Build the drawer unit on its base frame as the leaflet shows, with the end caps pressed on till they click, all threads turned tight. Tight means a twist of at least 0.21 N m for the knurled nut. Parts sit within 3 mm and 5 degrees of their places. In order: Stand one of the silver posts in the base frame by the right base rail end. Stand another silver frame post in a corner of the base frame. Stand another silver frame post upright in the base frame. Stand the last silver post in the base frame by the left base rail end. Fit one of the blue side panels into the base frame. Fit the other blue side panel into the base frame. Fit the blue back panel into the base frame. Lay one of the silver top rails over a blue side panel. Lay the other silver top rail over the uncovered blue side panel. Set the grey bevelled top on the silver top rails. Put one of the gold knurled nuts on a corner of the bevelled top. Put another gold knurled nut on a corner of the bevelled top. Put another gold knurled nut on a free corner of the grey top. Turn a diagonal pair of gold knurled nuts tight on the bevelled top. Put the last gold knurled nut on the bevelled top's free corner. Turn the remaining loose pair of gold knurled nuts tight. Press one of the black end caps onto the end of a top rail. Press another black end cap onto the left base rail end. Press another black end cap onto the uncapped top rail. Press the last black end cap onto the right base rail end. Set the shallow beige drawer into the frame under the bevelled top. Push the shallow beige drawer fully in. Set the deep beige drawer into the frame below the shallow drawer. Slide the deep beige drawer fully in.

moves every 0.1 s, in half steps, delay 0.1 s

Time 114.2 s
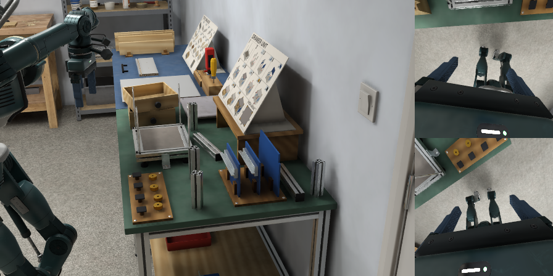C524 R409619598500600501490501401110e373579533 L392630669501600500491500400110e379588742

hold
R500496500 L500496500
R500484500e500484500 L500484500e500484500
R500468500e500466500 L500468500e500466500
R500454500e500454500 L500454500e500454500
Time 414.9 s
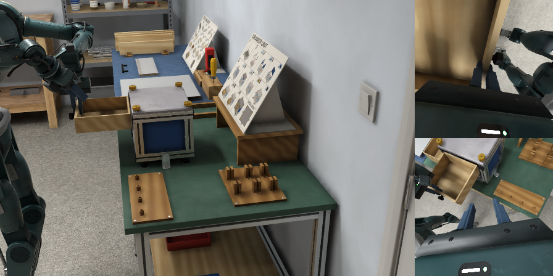C524 R402622612542576550577499436041e316578542 L380662675501600499402501481010e372604750

L512498503
L512498503
L511498502
L511498502
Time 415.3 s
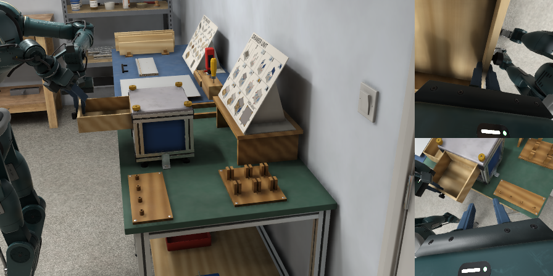C524 R402622612542576550577499436041e316578542 L382662675501600499402501481010e373603750

L511498502
L512498503
L512498503
L511498502
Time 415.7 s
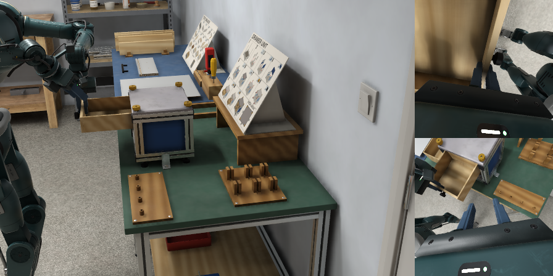C524 R402622612542576550577499436041e316578542 L384662676501600499402501481010e373603750

L512498500
L513498501
L512498503
L511498502
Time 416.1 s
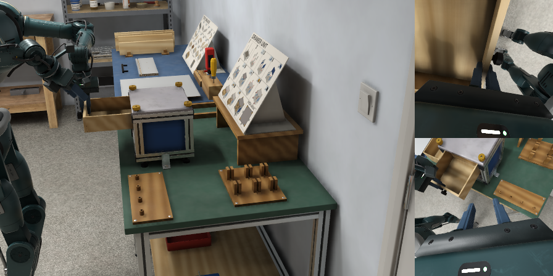C524 R402622612542576550577499436041e316578542 L387662676501600500402501481010e373602750

hold
hold
L500498500
hold
L503498502
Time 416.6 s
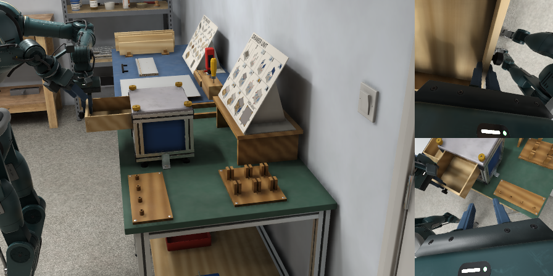C524 R402622612542576550577499436041e316578542 L388662676501600500402501481010e373602750

L518498505
L535498508
L547498508
L553498510
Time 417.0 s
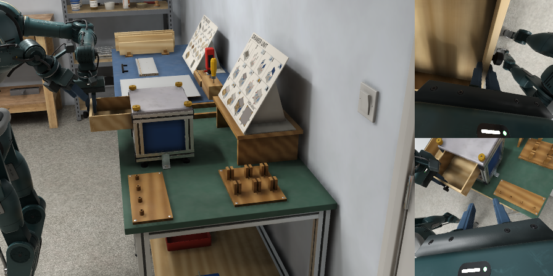C524 R402622612542576550577499436041e316578542 L393662678501600500402500481010e373602750

L555496511
L555498511
L555498511
L555498511
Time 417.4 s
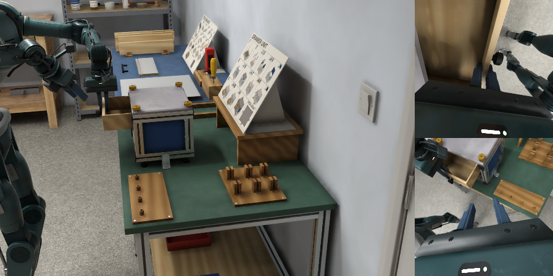C524 R402622612542576550577499436041e316578542 L404662680500600500402500481010e373602749

L550498510e505488489
L542498508
L533500507
L525502506
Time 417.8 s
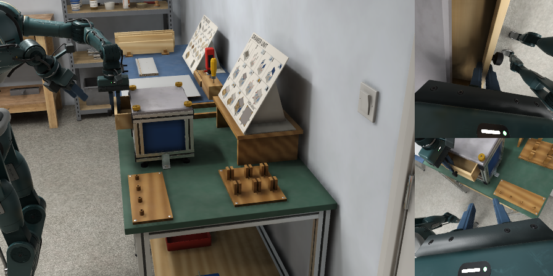C524 R402622612542576550577499436041e316578542 L414662682500600500402500481010e374600746

L512502503
L504500500
hold
hold
L500500500500500500530
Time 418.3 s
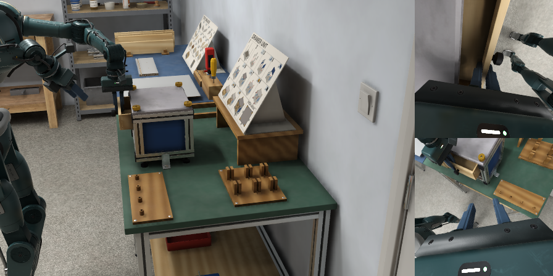C524 R402622612542576550577499436041e316578542 L416663683501600500402501481010e374601745

hold
hold
hold
hold
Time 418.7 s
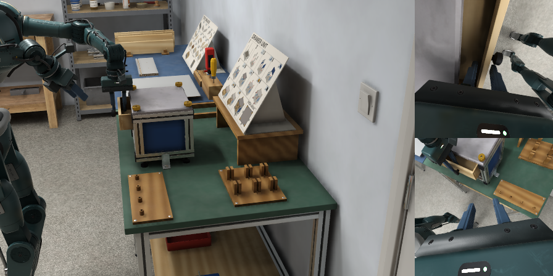C524 R402622612542576550577499436041e316578542 L416663683501600500402501481033e374601745

hold
L500488500
L500468500
L497448498502508497500
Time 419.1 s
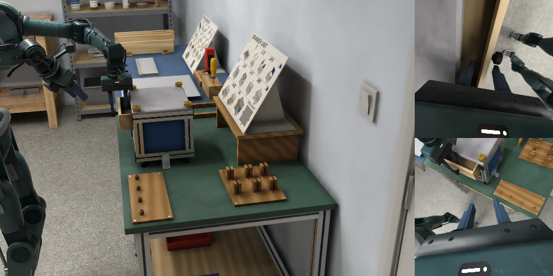C524 R402622612542576550577499436041e316578542 L416661683501600500402501481040e374600745

L490436494504524490500
L484438488508544484500
L478450482512560477500
L475470480517572473500e502460501
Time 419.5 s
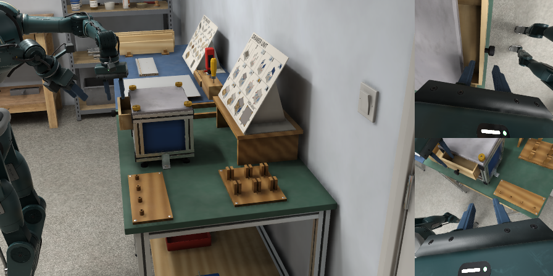C524 R401622612542576550577499436041e316578542 L414649681510599503401510503040e375594746

L476494482522574473500
L481518486526574474500
L485540486530574474500
L487550487534572476500
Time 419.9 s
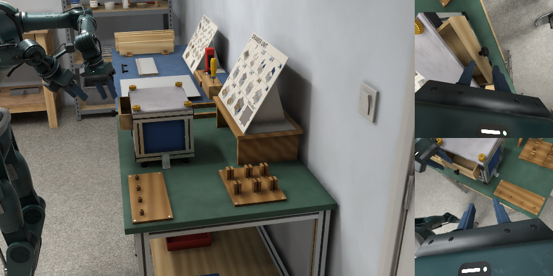C524 R401622612542576550577499436041e316578542 L410649677532594508420523555040e375588746

L488554490538568477500
L488554490540566478500
L489552488539562480500e505496458
Re498504499 L504540493532550483500e506492464
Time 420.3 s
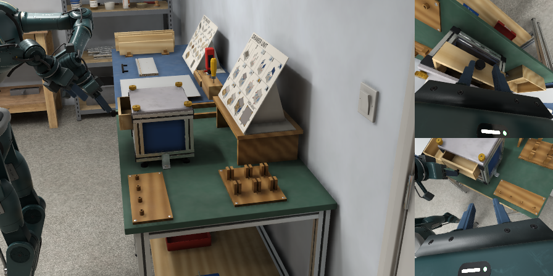C524 R401622612542576550577499436041e316578542 L407660674552584512460512591040e376588740

L529526502524532489500
L547514508513516494500
L549504509
L542500508500502500500
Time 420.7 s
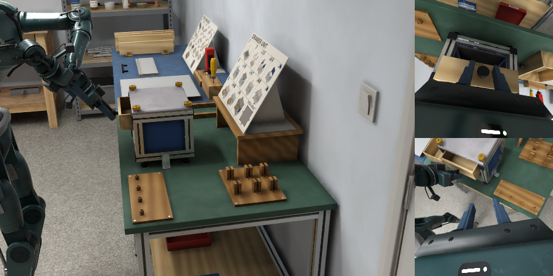C524 R402622612542576550577499436041e316579542 L413665674561578512481500598040e376587735

L538500507
L529500506
hold
hold
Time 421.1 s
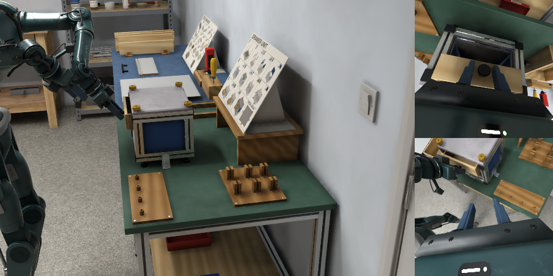C524 R402622612542576550577499436041e316579542 L420665676561578512481500598040e376588736

L500500500
hold
L504500500
L512500503
L520500506
L523500505
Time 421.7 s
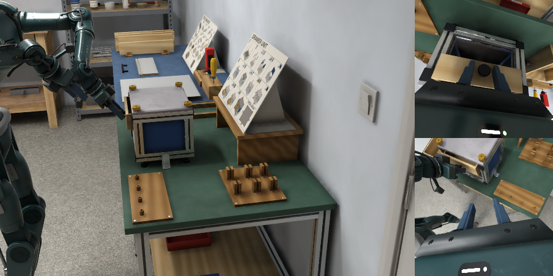C524 R401622612542576550577499436041e316579542 L421665676561578512481500598040e376588736

L519500503
L519498503
L515500502
L508500503
